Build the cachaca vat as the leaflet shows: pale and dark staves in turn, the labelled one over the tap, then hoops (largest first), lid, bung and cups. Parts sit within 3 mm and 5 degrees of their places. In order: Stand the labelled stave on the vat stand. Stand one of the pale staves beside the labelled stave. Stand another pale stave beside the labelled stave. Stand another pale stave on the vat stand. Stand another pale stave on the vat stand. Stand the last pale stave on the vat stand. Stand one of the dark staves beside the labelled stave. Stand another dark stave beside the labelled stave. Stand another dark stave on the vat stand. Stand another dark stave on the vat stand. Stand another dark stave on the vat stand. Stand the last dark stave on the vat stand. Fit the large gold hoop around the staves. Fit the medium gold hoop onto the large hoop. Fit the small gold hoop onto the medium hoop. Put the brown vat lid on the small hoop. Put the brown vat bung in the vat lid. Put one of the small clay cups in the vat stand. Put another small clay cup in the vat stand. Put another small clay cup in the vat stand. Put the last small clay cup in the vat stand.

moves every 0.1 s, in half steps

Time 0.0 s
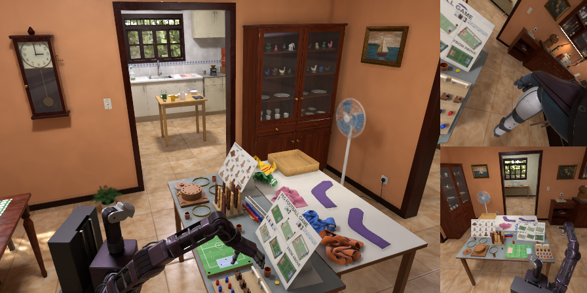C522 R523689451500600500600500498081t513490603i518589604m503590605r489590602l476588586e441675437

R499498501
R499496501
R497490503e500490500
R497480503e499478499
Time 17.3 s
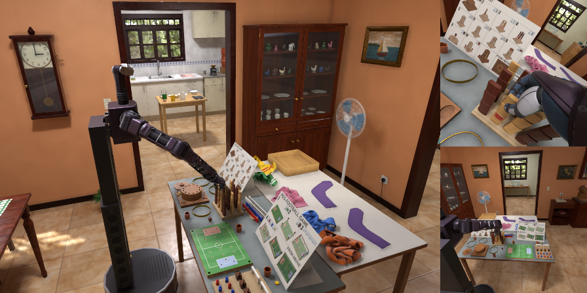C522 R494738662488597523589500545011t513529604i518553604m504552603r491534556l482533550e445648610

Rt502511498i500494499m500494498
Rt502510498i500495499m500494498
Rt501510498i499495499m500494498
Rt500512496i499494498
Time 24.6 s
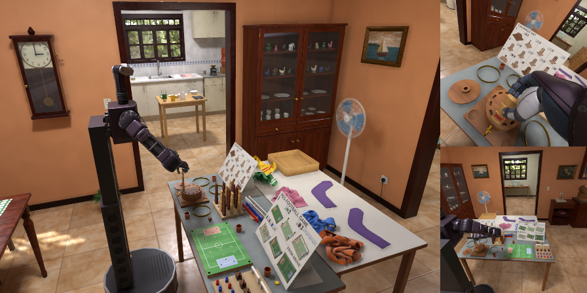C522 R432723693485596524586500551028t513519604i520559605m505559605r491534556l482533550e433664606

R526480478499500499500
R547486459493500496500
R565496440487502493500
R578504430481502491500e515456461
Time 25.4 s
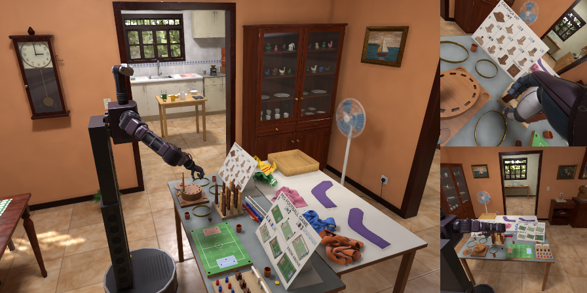C522 R463724668498600503587500549028t513519604i520559605m505559605r491534556l482533550e437650595

R602512442473504485500
R603512447474502486500e519480515
R606514452477502486500e520484525
R602514459478502488500
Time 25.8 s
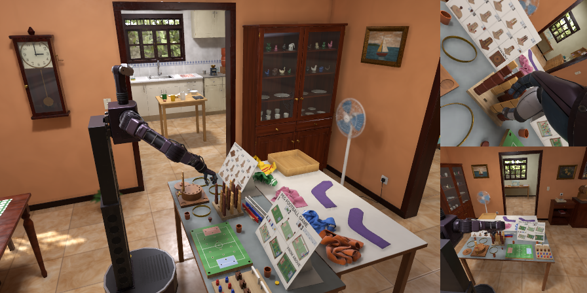C522 R482727658506599487588500547028t513519604i520559605m505559605r491534556l482533550e441646598

R588516465483502489500
R570516473486502492500
R543518483
R521520492
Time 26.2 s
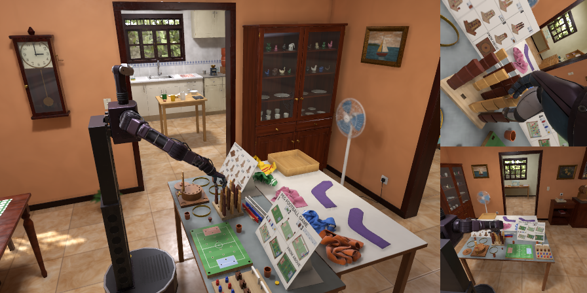C522 R498731651511597478589501546028t513519604i520559605m505559605r491534556l482533550e443647604

R504514498499500499500
hold
hold
R497514503
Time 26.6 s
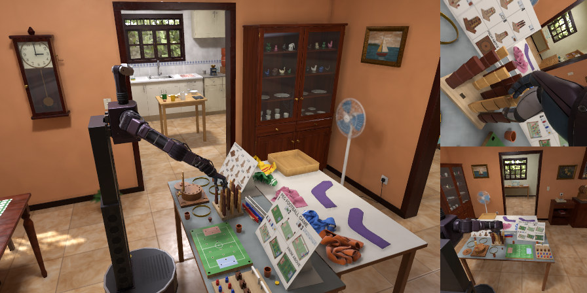C522 R499732651512597477589500546028t513519604i520559605m505559605r491534556l482533550e443648605

R499526501
R497530503
R497524500
R496516502
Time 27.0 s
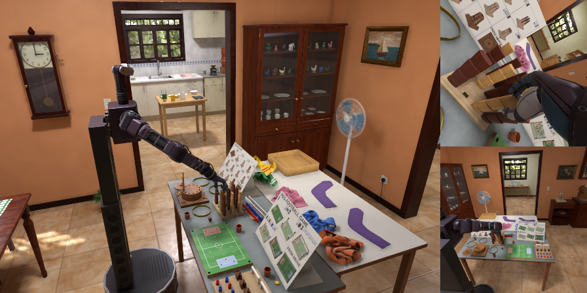C522 R499738651511597477589501546028t513519604i520559605m505559605r491534556l482533550e442652608

hold
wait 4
R500498500
hold
hold
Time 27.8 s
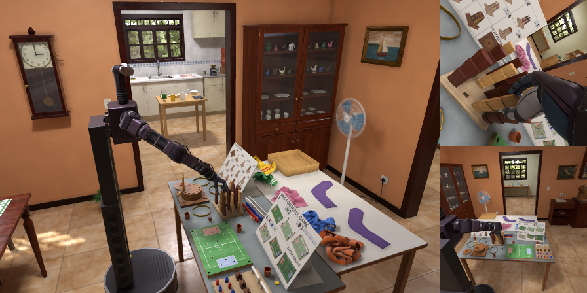C522 R499738651511597477589500546028t513519604i520559605m505559605r491534556l482533550e442652608

hold
Rt500507501i498497501m498496501
Rt500509500i498493498m498493497
Rt501510499i499493498m498493497
Rt502512498i500492498m500493497
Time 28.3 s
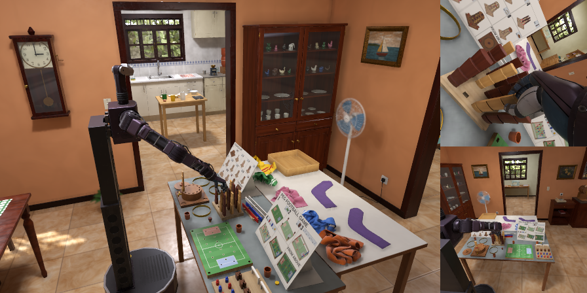C522 R499738651512597477589500546012t513529604i519553604m503552603r491534556l482533550e442652608

Rt502511498i500495499m500494498
Rt502510498i499495499m500494498
Rt501511497i499494498m500494497
R499498501t500513495m501493496
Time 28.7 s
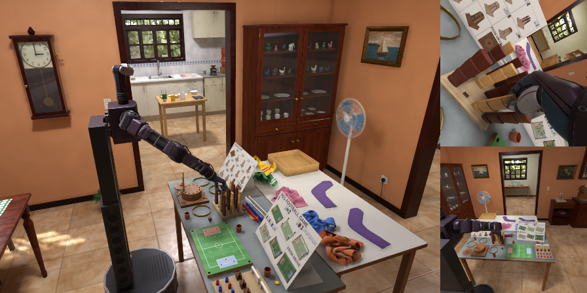C522 R499738651511597477589500546004t514533604i518551604m503549602r491534556l482533550e442652608

Rt500515494
hold
Rm500494497
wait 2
R499490501
R497480500
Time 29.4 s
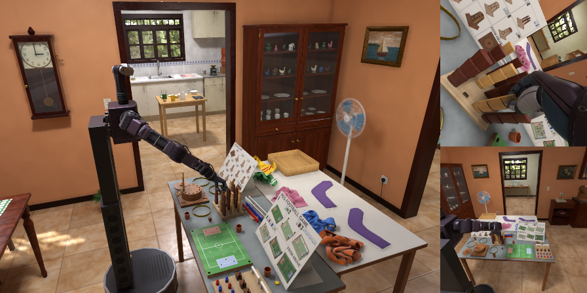C522 R499738651511597477589500546004t514534604i518551604m503549602r491534556l482533550e442652608

R497468500e508474483
R496464502
R499474501
R497488503
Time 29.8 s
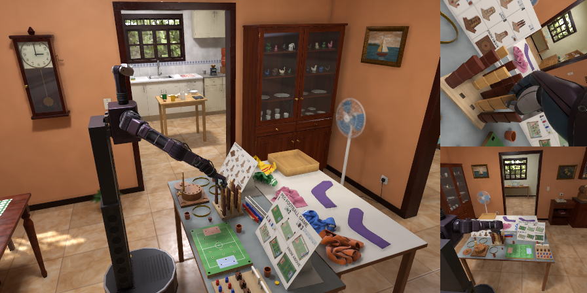C522 R499732651512597477589500546004t514534604i518551604m504549602r491534556l482533550e443648605

hold
hold
hold
R479494513
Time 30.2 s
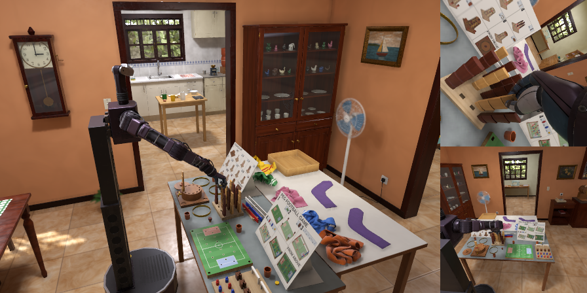C522 R499732651512597477589500546004t514534604i518551604m504549602r491534556l482533550e443648605

R457488525500496500500
R429480543500486500500
R409474555500474500500
R394472565500456503500
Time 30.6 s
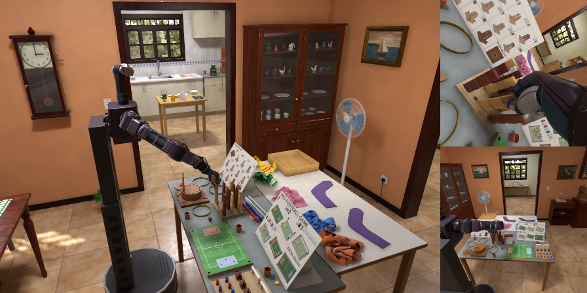C522 R486728658514597478584500554004t514534604i518551604m504549602r491534556l482533550e442647602

R387470566499442504500e504480487
R391470565497430506500e510472493
R394472562499420507500e514468502
R400476559497416509500e519464512
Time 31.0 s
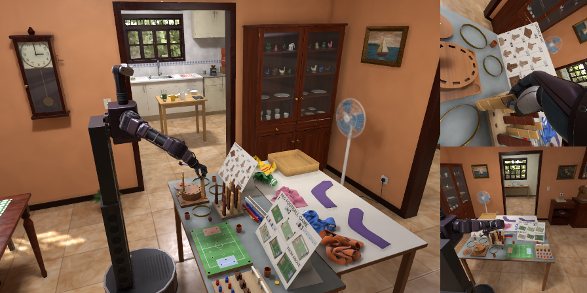C522 R465722671519597485551503586004t514534604i518551604m503549602r491534556l482533550e444643601

R404478557496420507500e526460528
R412482554496436504500
R423488546497456503500
R443500534499474501500
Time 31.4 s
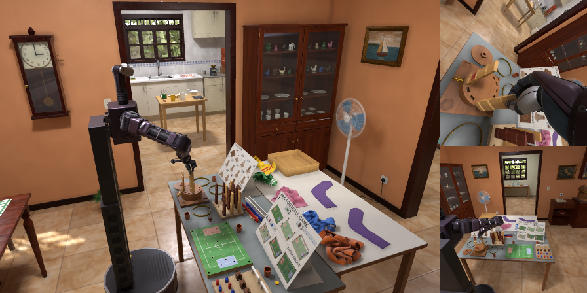C522 R447719682522597492508506599004t514534604i518551604m503549602r491534556l482533550e448638607

R467510521
R485510510
hold
hold
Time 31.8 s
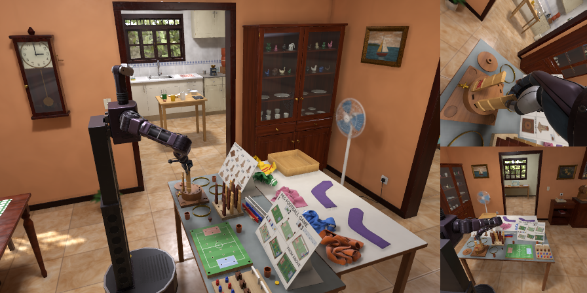C522 R443720684522597493504507600004t514534604i518551604m503549602r491534556l482533550e448640610

hold
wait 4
R497500500
R494502497
R493504499
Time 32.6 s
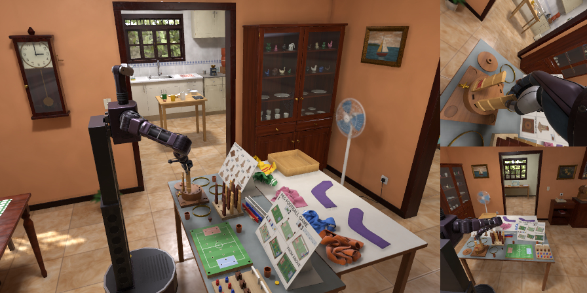C522 R443721684522597493504506600004t514534604i518551604m503549602r491534556l482533550e448640609

R494504500
R499506501
R499508501
R499508501
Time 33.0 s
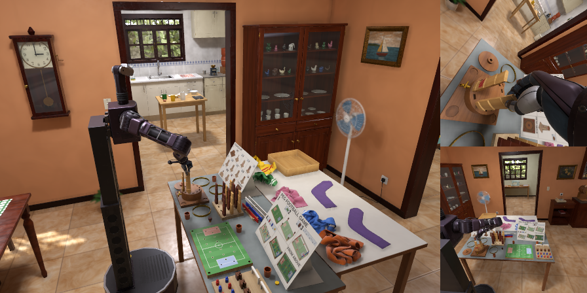C522 R442722684522597493504507600004t514534604i518551604m503549602r491534556l482533550e447642609

R499506501
R499508501
R496510502
R496510502
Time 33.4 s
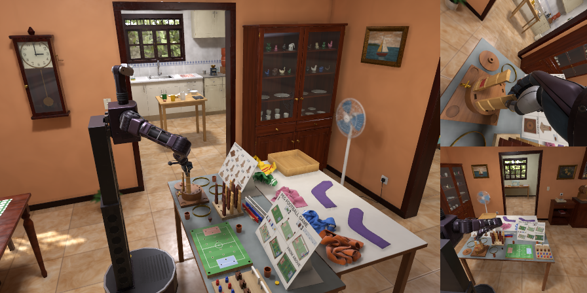C522 R442724684522597493504506600004t514534604i518551604m503549602r491534556l482533550e447643609

R499510501
R499508501
R499504501
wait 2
Rt500507498i500497499m500497499
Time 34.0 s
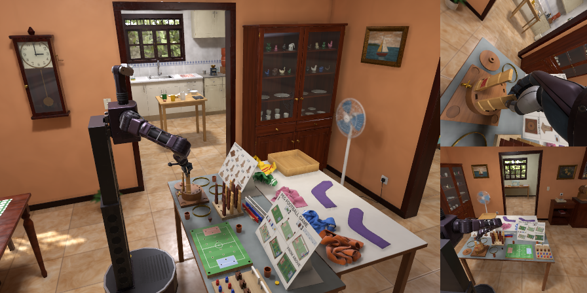C522 R442725684522597493504506600005t514533604i518551604m503549602r491534556l482533550e447644610

Rt501500500i500499500m500499500
R499500501t500498500i500502500m500502500
R500498500t500496500i500504500m500504500
R503488500t499489500i500509501m500510502
R513478498500502500500t499488500i501509501m501510502
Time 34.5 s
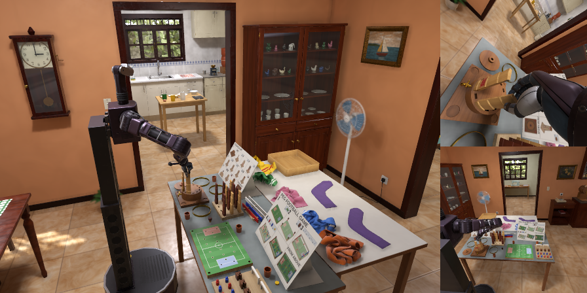C522 R443724684522597493504506600019t514526604i518557605m503556603r491534556l482533550e447643609

R537478496502514504500t499491500i501504501m501505502
R563488491503530506500t499496500i501500500m501501501
R589498488504552510500m501500501e498496490
R600506485507566513500e496506493
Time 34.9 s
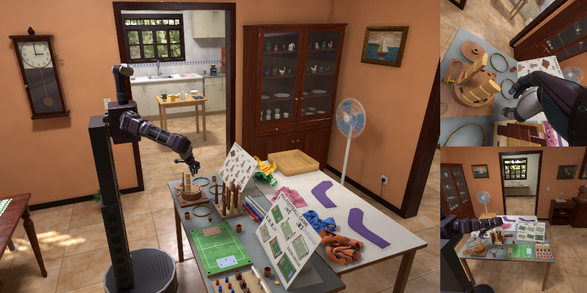C522 R457722681514599490529505596028t513519604i519559605m505559605r491534556l482533550e447640607

R610512480510574512500e493516496
R611514476513576510500e492522500
R617516470513574507500
R618516466511566505500
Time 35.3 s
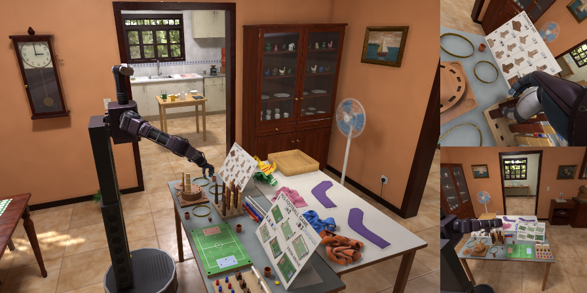C522 R480725676502600495572502569028t513519604i519559605m505559605r491534556l482533550e446644608

R618518460510556504500
R611518459510544501500
R594518462506528500500
R573520470501516499500
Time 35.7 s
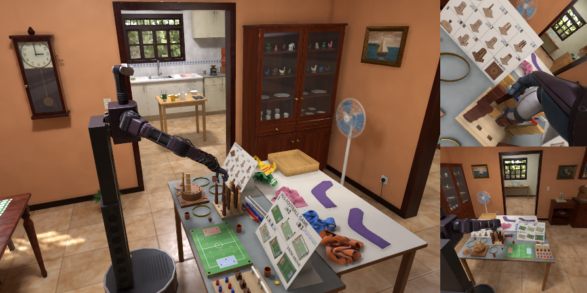C522 R501729669499600500588501547028t513519604i519559605m505559605r491534556l482533550e446646613

R548522482
R525522491500502497500
R508514497
hold
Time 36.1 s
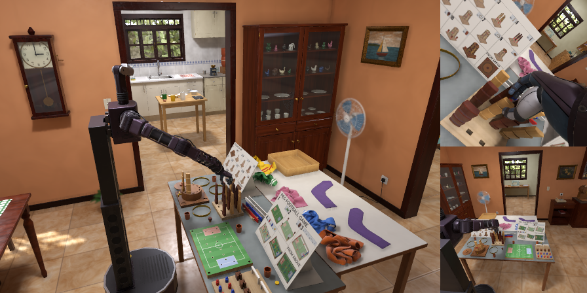C522 R507733667500600500589500546028t513519604i519559605m505559605r491534556l482533550e446649619

hold
hold
R497510503
R499520501
R497526500
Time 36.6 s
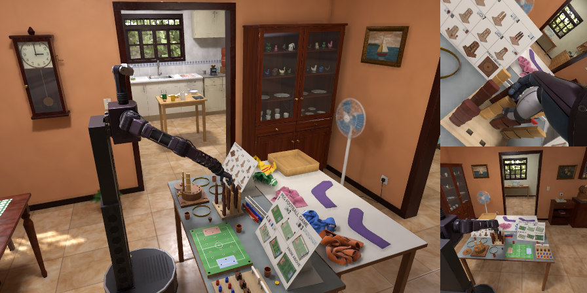C522 R507734667500600500589500546028t513519604i519559605m505559605r491534556l482533550e446650621

R499522501
hold
R496504502
R497500500
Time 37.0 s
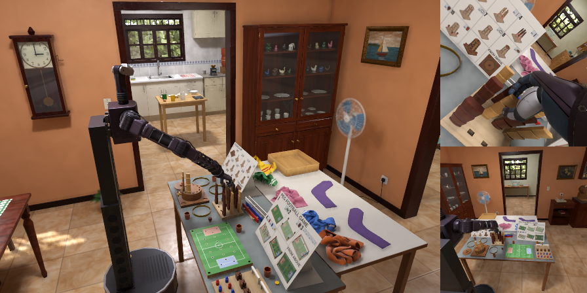C522 R507738667500600500589500546028t513519604i519559605m505559605r491534556l482533550e445652624

hold
hold
hold
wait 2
R496496502
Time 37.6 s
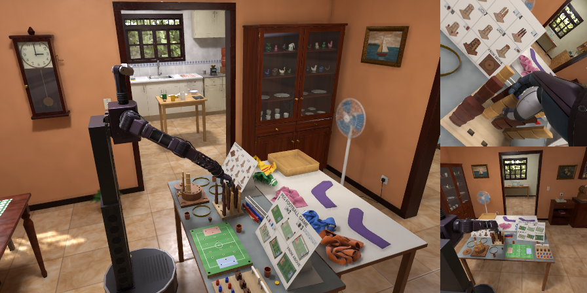C522 R507738667500600500589500546028t513519604i519559605m505559605r491534556l482533550e445652624

hold
hold
hold
Rt500507501i499497501m498496501
Rt500510499i499494499m498493497
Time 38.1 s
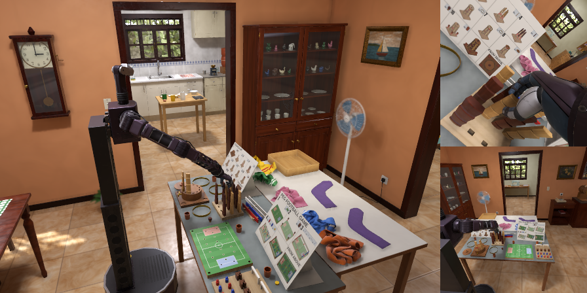C522 R506738667500600500589500546023t513522605i519558605m504557605r491534556l482533550e445652623

Rt501511499i499493498m499493497
Rt501512498i499493498m500493497
Rt502511498i500495499m500494498
Rt501510497i500495499m500495498
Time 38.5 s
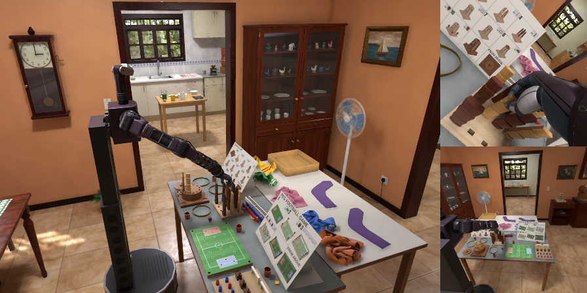C522 R506738667500600500589500546005t514533604i518551604m503550602r491534556l482533550e445652623

Rt501512496i500495499m500494498
Rt501514496i500494499
Rt500514495
Rt500515494i499494498
Rt500514494
Rm501494497
hold
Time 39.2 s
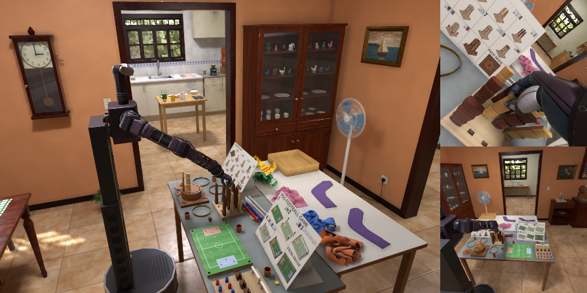C522 R506738667500600500589500546004t514535604i518552604m503549603r491534556l482533550e445652623

R497494500
R497486500e507486493
R499474501
R497464503
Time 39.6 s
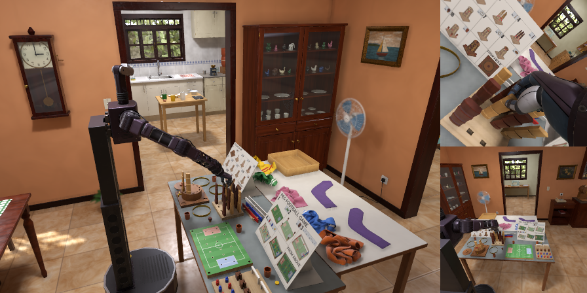C522 R507735667500600500589500546004t514535604i518552604m504549603r491534556l482533550e446650622

R497466503
R497480500
hold
hold
hold
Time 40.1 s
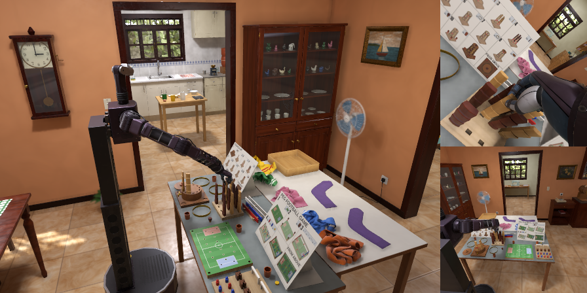C522 R506732667500600500589500546004t514535604i518552604m504549602r491534556l482533550e447647619

R496476502500506500500
R496450502500514500500
R499418501500524500500
R497396500500532500500e512448462
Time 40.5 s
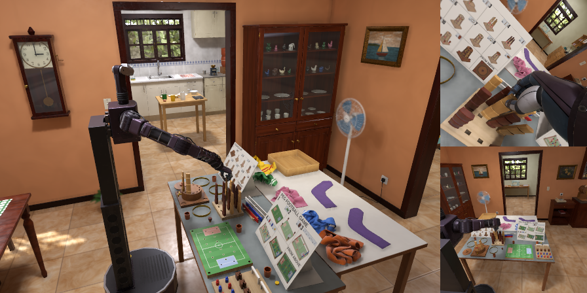C522 R506723667500600500593500537004t514535604i518552604m504549602r491534556l482533550e448643614

R496376502501540501500e513438466
R493370504501544501500e512438476
R485376510500544500500e511444488
R471392516500540500500e510452498
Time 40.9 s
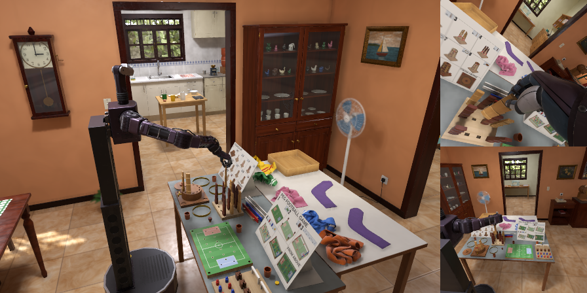C522 R505698667500600501600500509004t514535604i518552604m504549602r491534556l482533550e450631608

R453418527500536500500
R436448538500532503500e512468525
R415488552500532503500e517468552
R401516560500534503500e519460576
